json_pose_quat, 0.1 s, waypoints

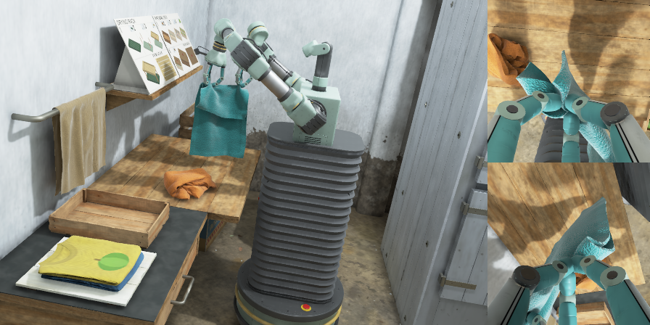R 373 -35 1206, 21 0 -98, -56 82 -12, 0, tips 0 -1 146, 5 6 148, -10 4 142. L 501 56 1205, 20 0 -98, 56 -82 12, 7, tips 0 4 146, 9 -12 146, -15 -5 144. Base. Camera 112 1998 1593, 9 -93 -35, -98 -14 11
{"right": {"position": [0.373, -0.035, 1.206], "rotation": [0.099, -0.297, 0.949, -0.031], "gripper": 0.000, "thumb": [0.000, -0.001, 0.146], "index": [0.005, 0.006, 0.148], "middle": [-0.010, 0.004, 0.142]}, "left": {"position": [0.501, 0.056, 1.205], "rotation": [0.031, 0.950, 0.296, 0.097], "gripper": 0.007, "thumb": [0.000, 0.004, 0.146], "index": [0.009, -0.012, 0.146], "middle": [-0.015, -0.005, 0.144]}, "base": [0.000, 0.000, 0.000]}

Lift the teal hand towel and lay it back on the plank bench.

{"right": {"position": [0.370, -0.021, 1.217], "rotation": [0.106, -0.220, 0.969, -0.025], "gripper": 0.031, "thumb": [0.000, 0.023, 0.127], "index": [-0.029, -0.016, 0.116], "middle": [0.012, -0.007, 0.125]}, "left": {"position": [0.507, 0.048, 1.216], "rotation": [0.022, 0.970, 0.217, 0.108], "gripper": 0.022, "thumb": [0.000, -0.022, 0.128], "index": [-0.019, 0.011, 0.121], "middle": [0.012, 0.007, 0.125]}, "base": [0.000, 0.001, 0.000]}
